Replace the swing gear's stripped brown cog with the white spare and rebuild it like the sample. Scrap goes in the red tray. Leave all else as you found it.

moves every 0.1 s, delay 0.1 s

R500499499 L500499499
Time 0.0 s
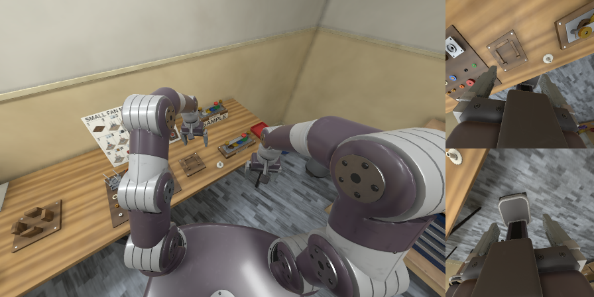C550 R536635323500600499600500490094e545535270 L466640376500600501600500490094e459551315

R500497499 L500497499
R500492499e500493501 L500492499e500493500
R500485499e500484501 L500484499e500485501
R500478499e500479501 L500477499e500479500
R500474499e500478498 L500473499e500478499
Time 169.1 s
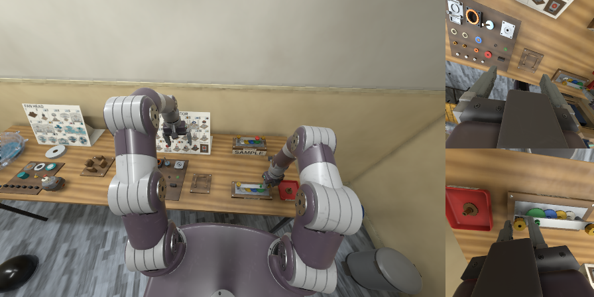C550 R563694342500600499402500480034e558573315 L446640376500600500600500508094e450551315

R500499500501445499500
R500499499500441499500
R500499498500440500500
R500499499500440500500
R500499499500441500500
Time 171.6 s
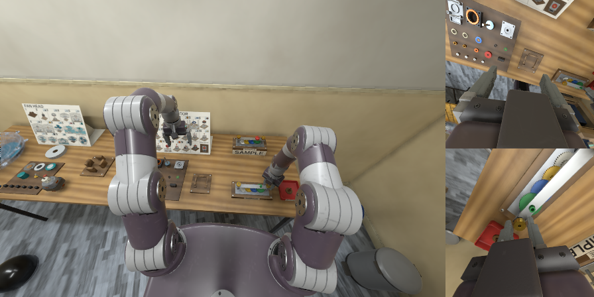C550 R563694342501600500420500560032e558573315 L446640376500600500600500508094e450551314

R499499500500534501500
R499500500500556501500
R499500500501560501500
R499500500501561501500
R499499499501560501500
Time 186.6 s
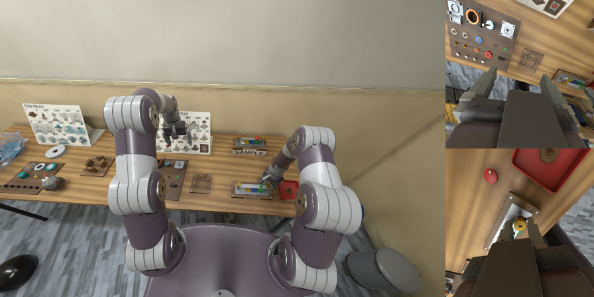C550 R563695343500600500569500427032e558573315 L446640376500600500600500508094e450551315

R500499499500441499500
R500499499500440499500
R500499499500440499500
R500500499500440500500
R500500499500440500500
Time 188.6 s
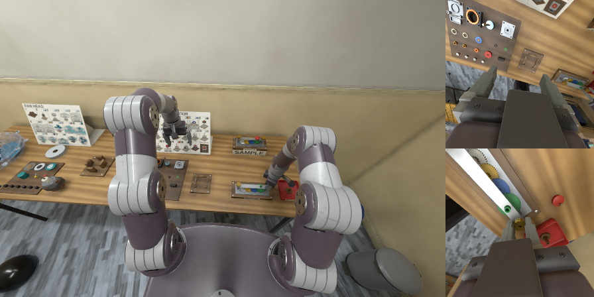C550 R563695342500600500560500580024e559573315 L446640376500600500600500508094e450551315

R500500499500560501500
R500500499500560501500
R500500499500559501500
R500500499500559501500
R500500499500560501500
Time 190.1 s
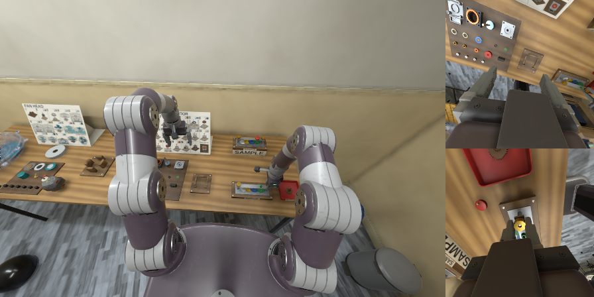C550 R563695342500600500485500401024e559573315 L446640376500600500600500508094e450551314

R500499499500512500500
R500499499500508500500
R500499499500507500500
R500499499500507500500
R500499499501509500500
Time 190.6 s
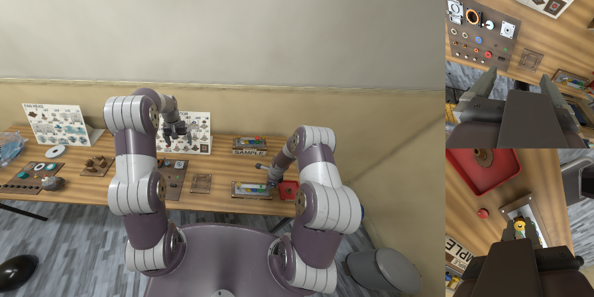C550 R563695342500600500465500406023e559573315 L446640376500600500600500508094e450551314

R500499499501515500500
R500499499500520500500
R500499499500518500500
R500499499500493500500
hold
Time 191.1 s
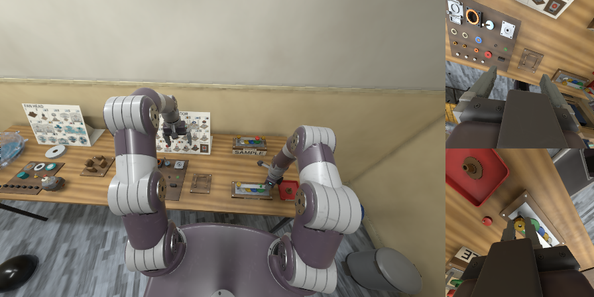C550 R563695342500600500445500417023e558573315 L446640376500600500600500508094e450551314

hold
hold
hold
R500499499500499500512
hold
hold
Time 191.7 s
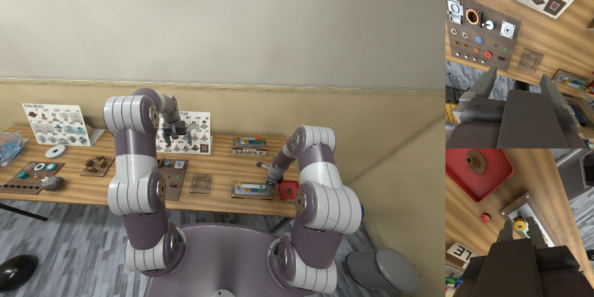C550 R563695342500600500453500412035e559573315 L446640376500600500600500508094e450551314

hold
R500495499501499500500
R500485499501497500500
R501481500500486500500
R502485503500467500500
R503493506499452499500
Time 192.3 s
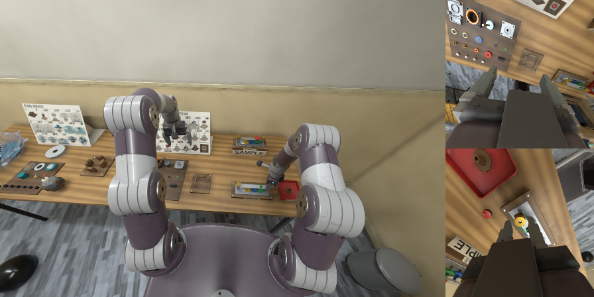C550 R563690343500600501462501407035e558570313 L446640376500600500600500508094e450551314

R506497512500447499500
R508499516500446500509
R509501518500446500500
R509504519500446499500
R509506519500445499500
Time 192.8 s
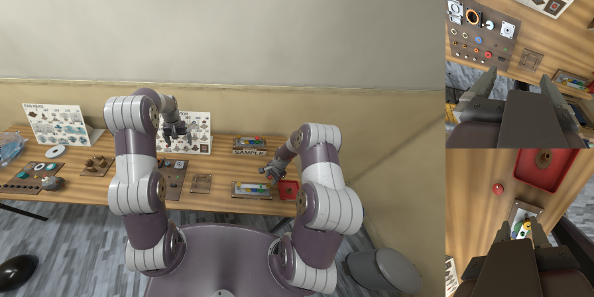C550 R567689350500600500553500415044e560571315 L446640376500600500600500508094e450551314

R509507519500445499500
R509508518500446500500
R509509517500447500500
R508511516501447499500
R507512515501446499500
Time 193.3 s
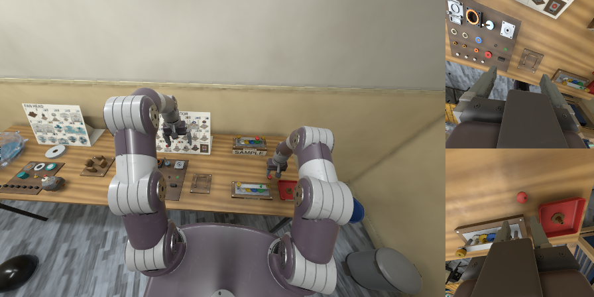C550 R572693360500600499600500500044e563579320 L446640376500600500600500508094e450551314

R506513513501446499500
R505513510501446500500
R504512507501445500500
R502511503500448499500
R501510501500454499500
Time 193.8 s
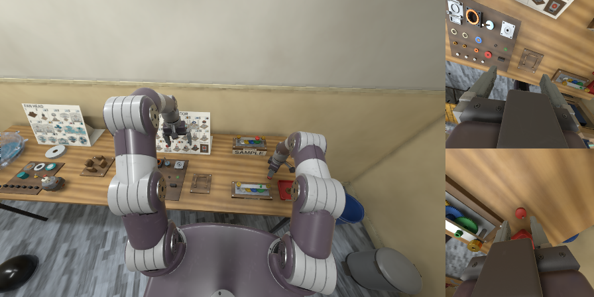C550 R575701367499600500553500585044e565589324 L446640376500600500600500508094e450551314

R500507500501465499500
R500503499501483500500
hold
R500499499500500500500
hold
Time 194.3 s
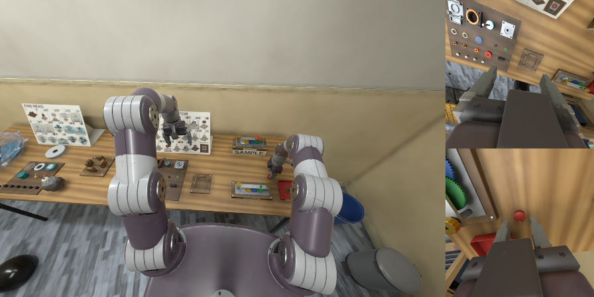C550 R575704367500600500505500600044e565592325 L446640376500600500600500508094e450551314

R500505499
R500519499
R501525499
R501521498
R500511499
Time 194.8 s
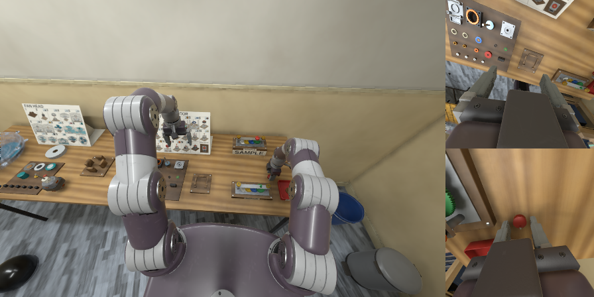C550 R575712367500600500505500600044e565598326 L446640376500600500600500508094e450551314

R500504499
hold
hold
R500499499500501500460
R500499499500501500460
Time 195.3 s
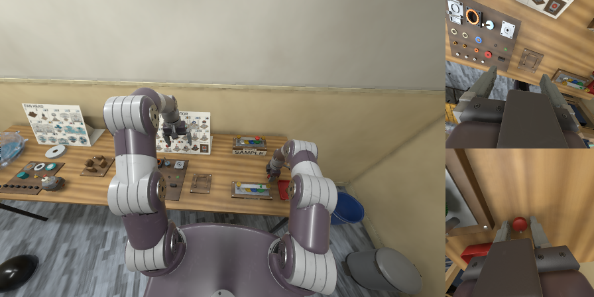C550 R575714367500600500506500600043e566600327 L446640376500600500600500508094e450551314

R500499499500500500470
hold
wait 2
R499488498
R497477496
R492467491
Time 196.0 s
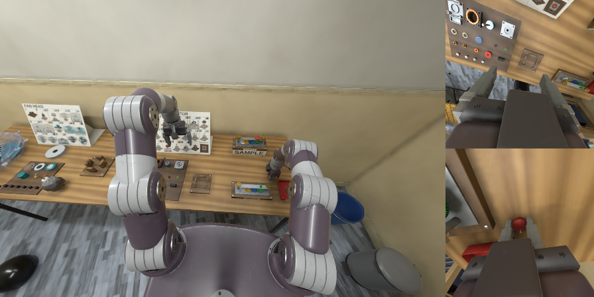C550 R575713367500600500506500600029e565599326 L446640376500600500600500508094e450551314

R486462484
R480462477
R476467472499500500500
R473473469
R472480467
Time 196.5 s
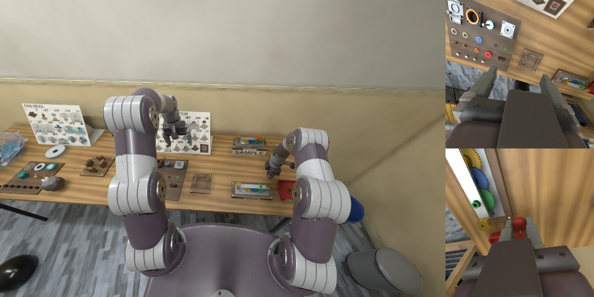C550 R567694358501600501506499600029e560579320 L446640376500600500600500508094e450551314

R472490466
R475499470
R484509480
R493515491
R498515497
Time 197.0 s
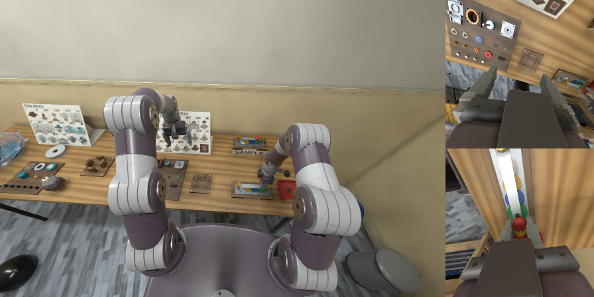C550 R555691344501600500506500600029e552570314 L446640376500600500600500508094e450551315

R500510499
R500505499
hold
hold
hold
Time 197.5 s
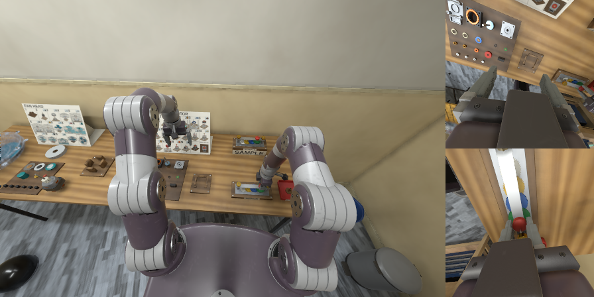C550 R554696343500600500506500600029e552574316 L446640376500600500600500508094e450551314

R500501499
R501504499
R501505499
R501507499
R500509499
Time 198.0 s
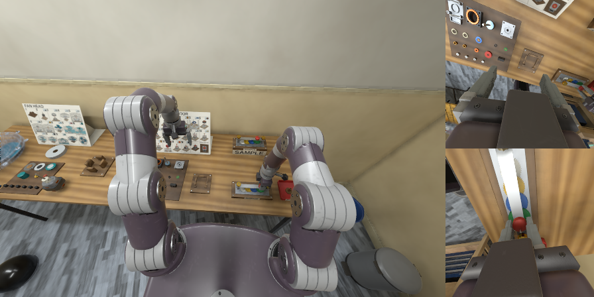C550 R554696343500600500506500600029e552575317 L446640376500600501600500508094e450551315

R500511499
hold
hold
hold
R500505499
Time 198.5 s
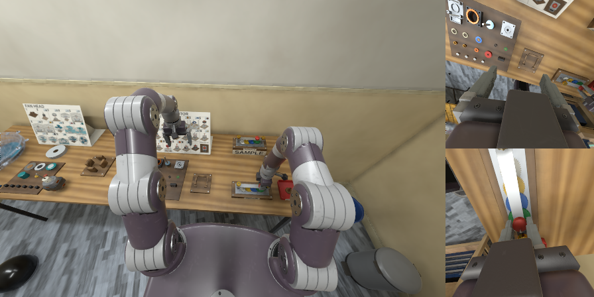C550 R554697344500600500506500600029e552575318 L446640377500600501600500508094e450551316

R500500499500500500517
R500499499
hold
hold
R500497498
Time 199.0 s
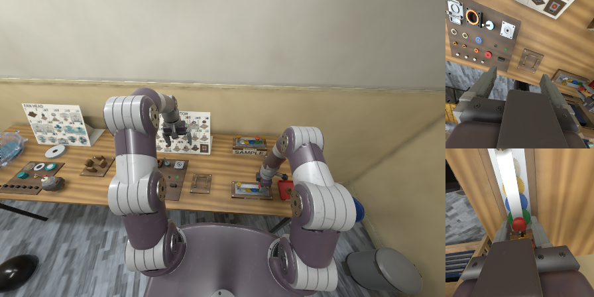C550 R554696343500600500506500600046e552575316 L446640376500600500600500508094e450551314

R501492499
R501485499
R500472498
R499461496500500500540
R499454491500500500540
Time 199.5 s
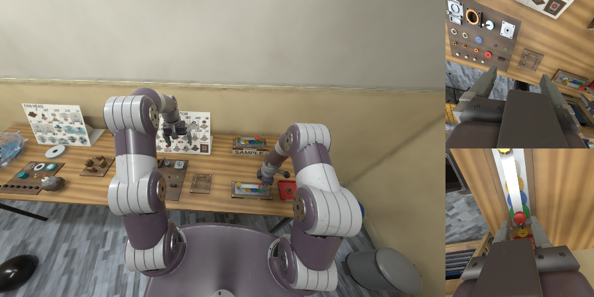C550 R554688342500600500506500600047e552569313 L446640376500600500600500508094e450551314

R499454485500500500534
R499460480
R499469479
R499479482
R500487486
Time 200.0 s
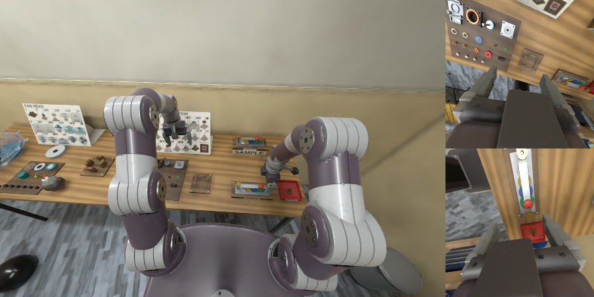C550 R553667335501600501506499600094e551552298 L446640376500600500600500508094e450551315

R500494492
R500497497
hold
hold
hold
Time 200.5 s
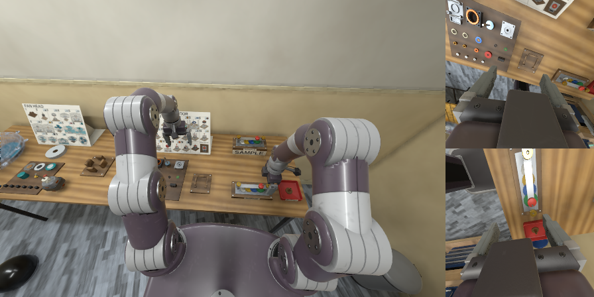C550 R553665332501600500506500600094e551549293 L446640376500600500600500508094e450551315

hold
hold
hold
hold
hold
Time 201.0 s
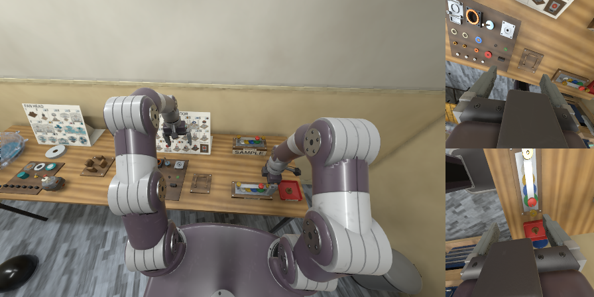C550 R553665332501600500506500600094e551549294 L446640376500600500600500508094e450551315

done
